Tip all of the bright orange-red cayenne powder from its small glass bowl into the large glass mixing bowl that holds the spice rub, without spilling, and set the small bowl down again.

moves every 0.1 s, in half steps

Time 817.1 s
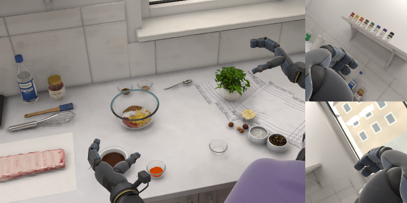C540 R573680514402514514509466594083t517489604i526592607m507592607e631755496 L472686423518514597596517480083t517511604i526408607m507408607e467752349

R502496496 L502498496
R502490496 L502490496e510502514
R504476496e510478496 L504474496e527500533
R504460496e514464494 L504460496e539490541
R504454496e514456492 L504454496e543482539
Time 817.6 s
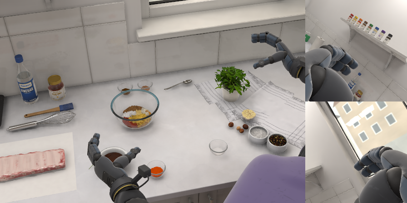C540 R574674514402513514509466594083t517489604i526592607m507592607e632750495 L472679423518514597596517480083t517511604i526408607m507408607e472751354

R500460496e512462492 L500462496e543482535
R498474498e510474494 L496476498e539492533
R496490498e506490496 Le527504527
hold
hold
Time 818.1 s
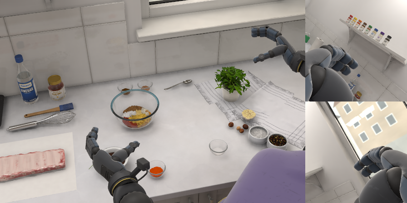C540 R573670514402514514509466594083t517489604i526592607m507592607e634745494 L471676423518514597596517480083t517511604i526408607m507408607e480749362

L502496496
hold
hold
R498496494500498502500
R494496490496494504500
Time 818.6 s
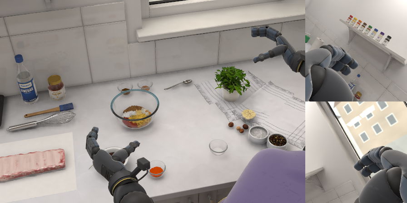C540 R572670513402513513508467594083t517489604i526592607m507592607e634745494 L472676423518514597596517480083t517511604i526408607m507408607e480748362

R486496486492488506500
R479496483490482510500e500502498
R473496479486478512500e502504498
R469496473480474515500e498502500
R465494467477468519500e496504500
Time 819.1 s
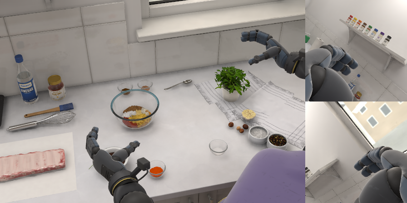C540 R565669508400502492492480598083t517489604i526592607m507592607e634745494 L472676423518514597596517480083t517511604i526408607m507408607e480748362

R463494463471464521500e494506498
R461494461463460521500e494506500
R462492457457454524500e494506498
R464492455449450524500e494508498
R466490455443448524500e492508498
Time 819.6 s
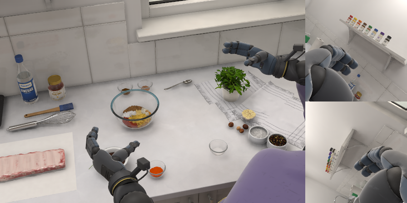C540 R555667497414470458453512588083t517489604i526592607m507592607e632747494 L472676423518514597596517480083t517511604i526408607m507408607e480748362

R471488459435446524500e492508498
R475486463427442523500e492508498
R477486469421440519500e492508498
R479486479413438517500e490508498
R480488489406436515500e490510498
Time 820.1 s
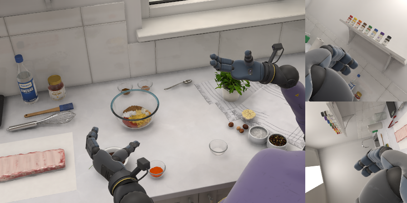C540 R549662490450423461413543525083t517489604i526592607m507592607e630749493 L472676423518514597596517480083t517511604i526408607m507408607e480748362

R480494501400436511500e490510496
R478498513396434510500e490510496
R475506521392434508500e490510496
R469516531388434504500e490510496
R463528537386436502500
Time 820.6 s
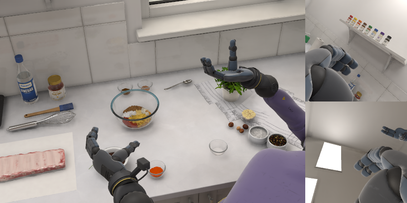C540 R542664498463411526424513436083t517489604i526592607m507592607e628752492 L472676423518514597596517480083t517511604i526408607m507408607e480748362

R459540543384438502500
R454554546382440502500
R447566544382442502500
R445578538382446500500e488510496
R445590532384454500500e494506496
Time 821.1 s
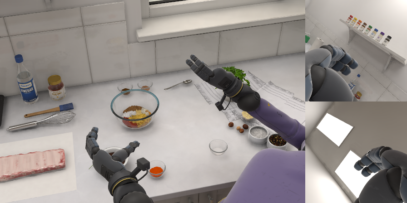C540 R527684511435469570465431437083t517489604i526592607m507592607e625755490 L472676423518514597596517480083t517511604i526408607m507408607e480748362

R447602526384460500500e494508496
R449610518386466500500e492510494
R450618508388472498500e492508496
R458618497394480496500e492506496
R466620489400486495500e494506496
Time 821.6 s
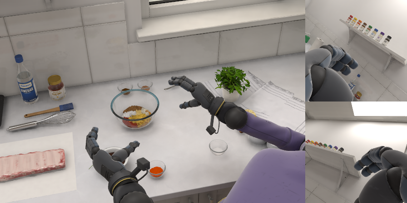C540 R513717514418535545472406522083t517489604i526592607m507592607e623758489 L472676423518514597596517480083t517511604i526408607m507408607e480748362

R473618485406492493500e496506496
R481618481410498491500e496506494
R489612474418502489500e498506494
R497606470425506487500e498506496
R501596468433508486500e498504498
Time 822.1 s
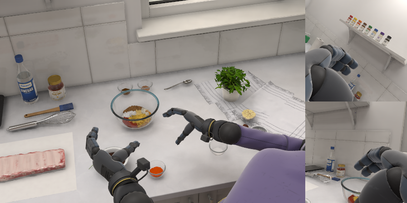C540 R508749507422562505466452581083t517489604i526592607m507592607e623760487 L472676423518514597596517480083t517511604i526408607m507408607e480748362

R505586468443510486500e498504496
R509574470452510488500e498504496
R511562472458510487500e498504498
R509552476466508489500e496502498
R507540478474508491500e496502498
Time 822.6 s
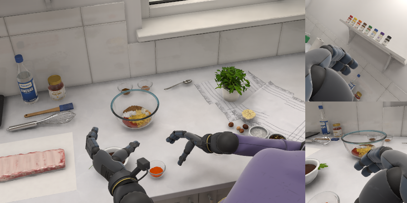C540 R510768499428568484471492595083t517489604i526592607m507592607e623761486 L472676423518514597596517480083t517511604i526408607m507408607e480748362

R507528484482506493500e496502500
R506516488490504494500e498502500
R504506494
R502498498498500500500
hold
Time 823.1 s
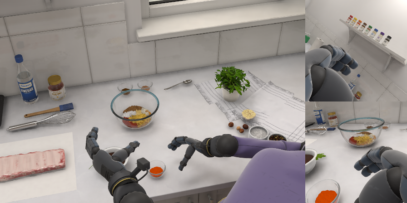C540 R511772497430568480473500596083t517489604i526592607m507592607e623761485 L472676423518514597596517480083t517511604i526408607m507408607e480748362

R502496498
hold
R494500498
R480506499
R466512499
R458518497
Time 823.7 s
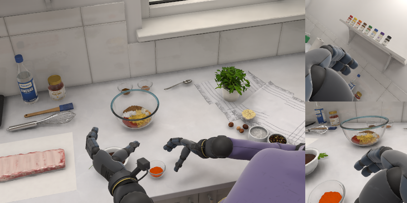C540 R506774498430568480473500596083t517489604i526592607m507592607e619763484 L472676423518514597596517480083t517511604i526408607m507408607e480748362

R456522494
R458528491
R462528491
R470526491
R476520493
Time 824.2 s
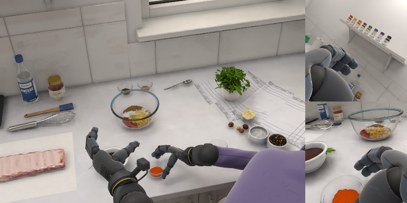C540 R495782496430568480473500596083t517489604i526592607m507592607e608768480 L472676423518514597596517480083t517511604i526408607m507408607e480748362

R484514493
R492506494
hold
R500498498
Rt500504501i500495500m500495500
hold
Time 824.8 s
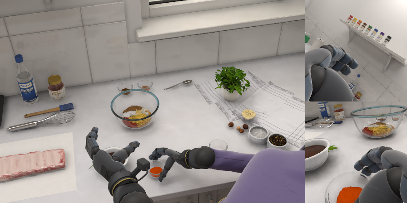C540 R493783495430568480473500596083t517491605i526590607m507590607e606769479 L472676423518514597596517480083t517511604i526408607m507408607e480748362

Ri500495500m500495500
Rt500507501i500495500m500495500
Ri500495500m500495500
Rt500506500i500495500m500495500
Rt500504500i500495500m500495500
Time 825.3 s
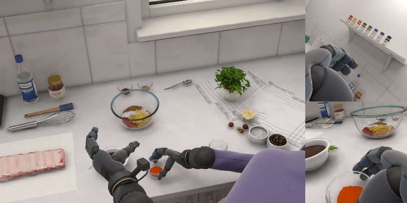C540 R493783495430568480473500596068t517499606i526582607m507582607e606769479 L472676423518514597596517480083t517511604i526408607m507408607e480748362

Rt500504500i500495500m500495500
Rt500505500i500495500m500495500
Ri500495500m500495500
Rt500502500i500495500m500495500
Rt500499500i500501500m500495500
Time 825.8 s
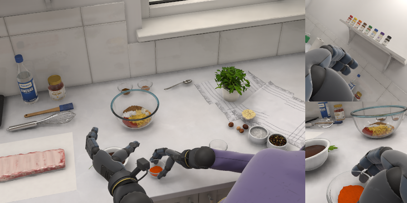C540 R493783495430568480473500596059t517502606i526577607m507577607e606770479 L472676423518514597596517480083t517511604i526408607m507408607e480748362

Rt500499500i500501500m500495500
Rm500495500
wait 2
Rt500503501i500499500m500499500
Rt501509501i500495500m500497500
Rt501515500i500490499m500495499
Rt501517500i500489499m500494500
Rt501515500i500489499
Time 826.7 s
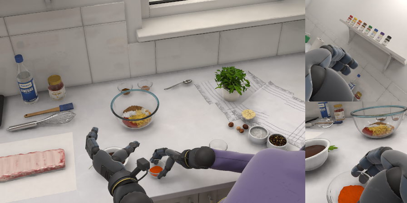C540 R493783495430568480473500596056t516503606i526575607m507575607e606769479 L472676423518514597596517480083t517511604i526408607m507408607e480748362

Ri500488499
Rt502515500
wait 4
R504496498
hold
R502496498
hold
hold
R500480498
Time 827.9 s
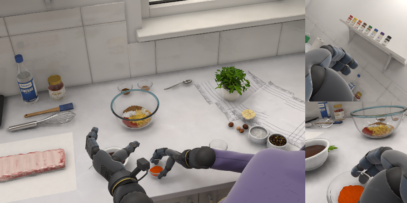C540 R493783495430568480473500596056t516503606i526575607m507575607e606769479 L472676423518514597596517480083t517511604i526408607m507408607e480748362

R500464500e493488516
R500448504
R500438510
R499424520500504500500
R497418534500506500500t504515500m500494499
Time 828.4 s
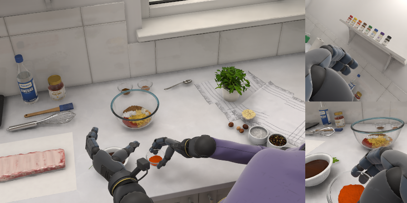C540 R493770498430568481474500597056t515503606i526575607m507575607e603765484 L472676423518514597596517480083t517511604i526408607m507408607e480748362

R494420552500510500500e467466533
R492428570500516500500e463464531
R491440582502520500500e461468525
R489454588502522500500e463470519
R489466592500520500500
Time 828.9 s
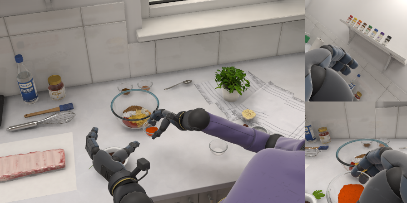C540 R491753518428569491488500599056t517503606i526575607m507575607e594757491 L472676423518514597596517480083t517511604i526408607m507408607e480748362

R489474596500520500500
R489484598502518500500
R487488600504514498500
R489494598510506492500
R489496596516498485500
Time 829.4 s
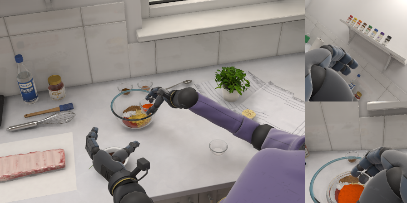C540 R487749545429571503501498600056t517503606i526575607m507575607e585748495 L472676423518514597596517480083t517511604i526408607m507408607e480748362

R489498586519490481500t501515500
R489498574521486479500
R492500558519484481500
R494500544517484483500
R497498532514488486500
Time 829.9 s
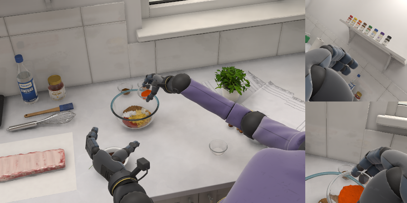C540 R484750564442581508487482597056t516503606i526575607m507575607e577737498 L472676423518514597596517480083t517511604i526408607m507408607e480748362

R499496520512492490500
R500498508506494496500
hold
hold
hold
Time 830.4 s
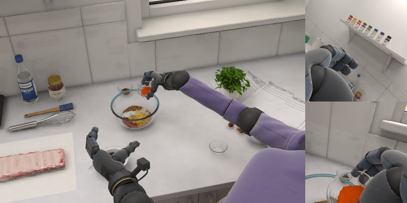C540 R484751568445583509482478596056t516503606i526575607m507575607e575734498 L472676423518514597596517480083t517511604i526408607m507408607e480748362

hold
hold
R502494494
hold
hold
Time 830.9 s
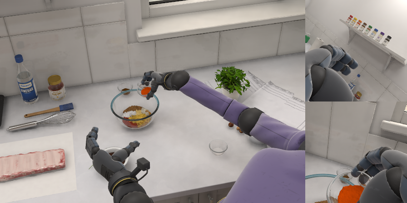C540 R484750567445583509482478596056t516503606i526575607m507575607e575734499 L472676423518514597596517480083t517511604i526408607m507408607e480748362

hold
R500496498506496494500
R500494498514492488500
R498492496517488481500
R498492496519486479500
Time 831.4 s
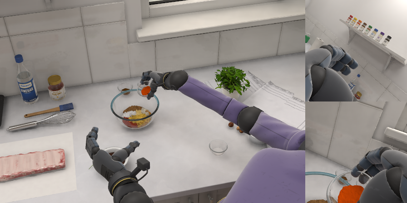C540 R484750568453587514473471592056t516503606i526575607m507575607e574733499 L472676423518514597596517480083t517511604i526408607m507408607e480748362

R496492498521484477500
R496494498521482477500
R494496496521482477500
R492496496523482477500
R492498494523482475500
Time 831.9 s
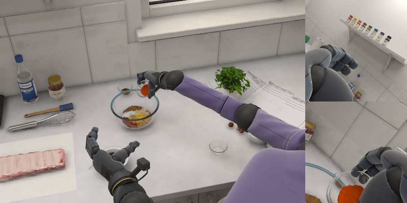C540 R482750568469591527452461578056t516503606i526575607m507575607e572730499 L472676423518514597596517480083t517511604i526408607m507408607e480748362

R494496494523482477500
R494496496523484477500
R496498496523484477500
R494498492523482477500
R494498492523482477500
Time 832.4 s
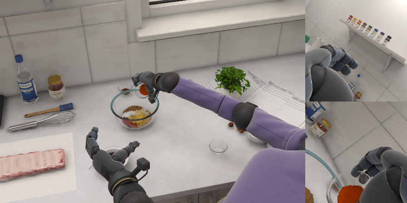C540 R480750568484589543432458560056t516503606i526575607m507575607e570728498 L472676423518514597596517480083t517511604i526408607m507408607e480748362

R494498492523482477500e492490498
R496500492525484479500e494492502
R496500492525484479500
R496498490525484479500
R496498488525486479500
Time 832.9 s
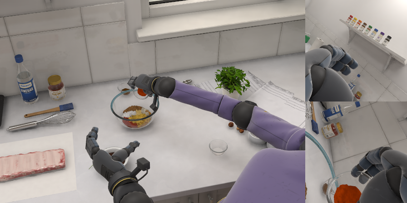C540 R479751567493578562416462539056t516503606i526575607m507575607e569727499 L472676423518514597596517480083t517511604i526408607m507408607e480748362

R498500488525488481500
R498498488523488483500
R498498490523490483500
R498498488523490483500
R496498486524492485500
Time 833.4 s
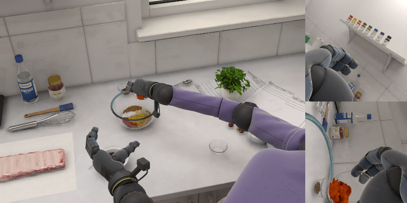C540 R478751566498563577407470522056t516503606i526575607m507575607e570728499 L472676423518514597596517480083t517511604i526408607m507408607e480748362

R498496488524494485500
R498498486524494485500
R498498486525494485500
R498496486526494487500
R498496486526496487500
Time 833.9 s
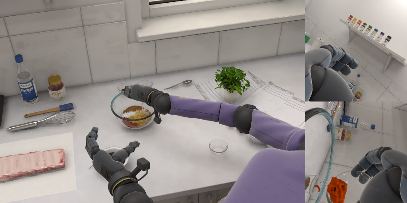C540 R476751563501544590403479511056t516503606i526575607m507575607e571731498 L472676423518514597596517480083t517511604i526408607m507408607e480748362

R500496488526498487500
R500496486526498487500
R500496486526498487500
R500496486528500489500
R500496488528502489500
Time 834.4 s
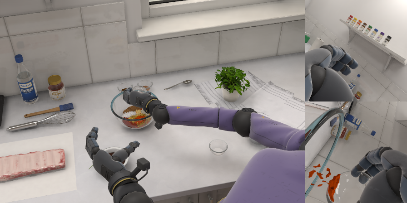C540 R476750561504520598401488507056t516503606i526575607m507575607e570733497 L472676423518514597596517480083t517511604i526408607m507408607e480748362

R500498490524502489500
R500498490522502491500
R502498490518502493500
R502498492514502496500
R502498496508500498500
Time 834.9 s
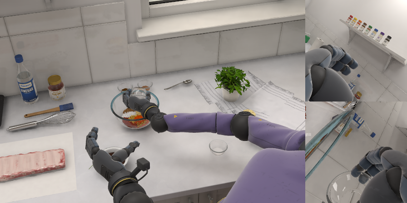C540 R476750559507503600400494507056t516503606i526575607m507575607e568735495 L472676423518514597596517480083t517511604i526408607m507408607e480748362

hold
hold
hold
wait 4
R502490498492504506500
R502484498482506513500
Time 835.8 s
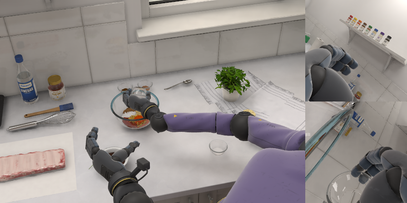C540 R476749559508508599401491509056t516503606i526575607m507575607e568735495 L472676423518514597596517480083t517511604i526408607m507408607e480748362

R502480496477506519500e494486502
R504478494475508521500
R504478492473508523500
R504480490471508523500
R506482488471508523500
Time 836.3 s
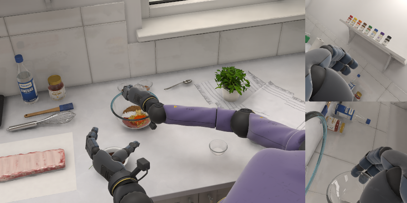C540 R476746558510534593405475520056t516503606i526575607m507575607e568733496 L472676423518514597596517480083t517511604i526408607m507408607e480748362

R506482486473508523500
R507484484473510523500
R507484482471510523500
R507486480471508523500
R509488476473508523500
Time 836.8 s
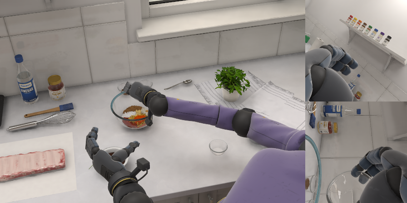C540 R478743553507560580414463535056t516503606i526575607m507575607e569733496 L472676423518514597596517480083t517511604i526408607m507408607e480748362

R511490474473508523500
R511490472471508523500e508502504
R511492468471508525500e508504504
R511494466471508525500
R513498464471508523500
